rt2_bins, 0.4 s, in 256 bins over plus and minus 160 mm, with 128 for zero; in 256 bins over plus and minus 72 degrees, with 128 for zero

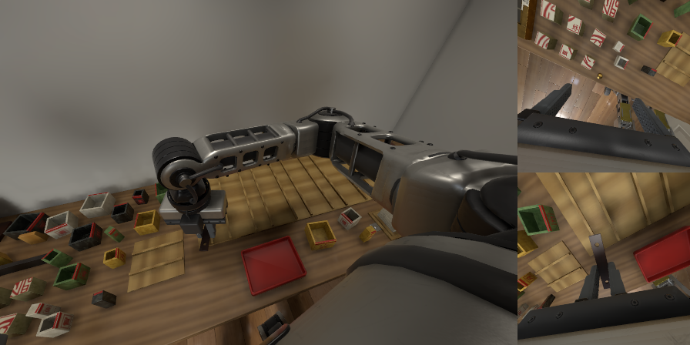R 342 -44 96, 1 0 -100, -50 -87 -1, 17. L 300 312 154, 0 0 -100, 0 -100 0, 110. Base. Head -31 45. Camera 110 -42 486, 60 -36 -71, -52 -86 0

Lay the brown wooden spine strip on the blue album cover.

0 104 54 127 128 127 102 221 128 128 128 128 128 128 0 128 128 128 128 128
